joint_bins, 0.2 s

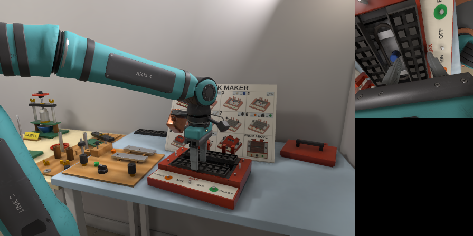R joints 50 -21 128 0 73 -119, 300 -279 65, 0 1 -100, -94 35 0, 57. Camera -349 -310 368, 96 14 -24, 14 -99 -2

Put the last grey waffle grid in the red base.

116 127 122 128 136 139 133
